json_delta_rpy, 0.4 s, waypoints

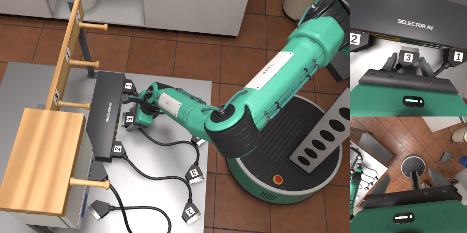R 501 25 548, 0 0 -100, 0 -100 0, 110. L 430 641 19, 40 28 -87, 58 -81 0, 64. Camera -38 1026 1209, 27 -37 -89, -76 -65 4

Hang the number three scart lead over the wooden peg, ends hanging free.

{"right": {"position": {"x": -0.2, "y": -0.1, "z": 0.1}, "rotation": {"roll": 0.0, "pitch": -0.1, "yaw": 0.0}}, "left": {"position": {"x": -35.0, "y": -6.8, "z": 34.4}, "rotation": {"roll": -3.2, "pitch": 4.8, "yaw": -0.9}, "grip": 0.36}}
